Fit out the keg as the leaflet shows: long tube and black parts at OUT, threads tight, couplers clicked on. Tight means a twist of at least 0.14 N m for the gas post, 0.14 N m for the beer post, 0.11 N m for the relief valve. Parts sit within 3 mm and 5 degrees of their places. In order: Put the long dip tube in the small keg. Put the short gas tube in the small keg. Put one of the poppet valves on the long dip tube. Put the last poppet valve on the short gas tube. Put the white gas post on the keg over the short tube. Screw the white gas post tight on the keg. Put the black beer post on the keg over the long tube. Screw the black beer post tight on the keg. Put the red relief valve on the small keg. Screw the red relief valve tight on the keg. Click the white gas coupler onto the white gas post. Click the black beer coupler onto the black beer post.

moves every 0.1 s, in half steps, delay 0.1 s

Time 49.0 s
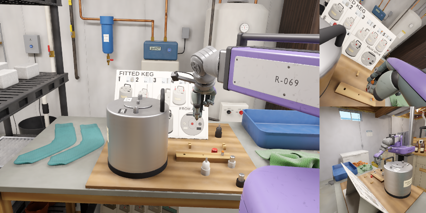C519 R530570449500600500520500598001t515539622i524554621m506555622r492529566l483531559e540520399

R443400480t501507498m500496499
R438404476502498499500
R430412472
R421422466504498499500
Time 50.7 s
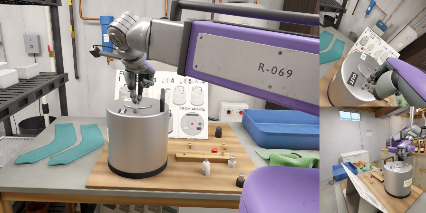C519 R482554426502600506518494598000t516539622i524553621m506554623r492529566l483531559e500508380

R500500500498500497500
R500502500497500492500
R498504501496500491500
R500504500496500491500
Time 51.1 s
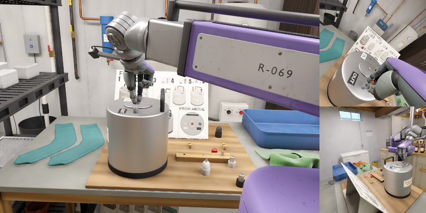C519 R482555426506600504517495598000t516539622i524553621m506554623r492529566l483531559e498508381

R500504500497500492500
R502504499
R502510499
R503514500
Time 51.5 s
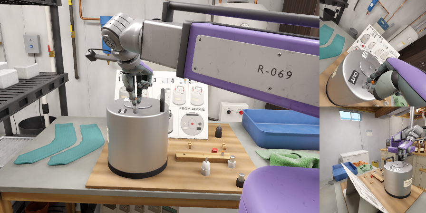C519 R482556426509600503517496598000t516539622i524553621m506554623r492529566l483531559e496509381

R503512500
hold
hold
hold
